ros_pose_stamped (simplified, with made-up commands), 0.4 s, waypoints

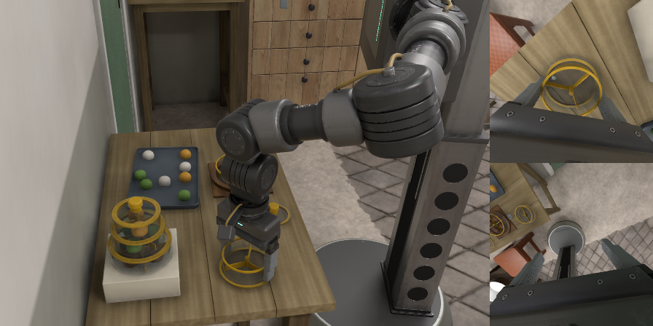R 352 -160 333, 0 0 -100, 0 -100 0, 110. L 389 526 22, 0 0 -100, 83 -56 0, 93. Base. Camera 349 1200 687, 6 -83 -55, -100 -9 2
right_pose: {position: {x: 0.3520, y: -0.1600, z: 0.3331}, orientation: {x: -1.000, y: 0.000, z: -0.001, w: 0.001}}
right_gripper: {position: 0.1100}
left_pose: {position: {x: 0.3888, y: 0.5258, z: 0.0224}, orientation: {x: -0.884, y: -0.468, z: 0.001, w: 0.001}}
left_gripper: {position: 0.0925}
base: {forward: 0.0000, left: 0.0000, turn_left: 0.000}

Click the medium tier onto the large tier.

right_pose: {position: {x: 0.3520, y: -0.1603, z: 0.3331}, orientation: {x: -1.000, y: 0.000, z: -0.001, w: 0.001}}
left_pose: {position: {x: 0.3972, y: 0.4719, z: 0.0495}, orientation: {x: -0.869, y: -0.494, z: 0.001, w: 0.000}}
left_gripper: {position: 0.0899}
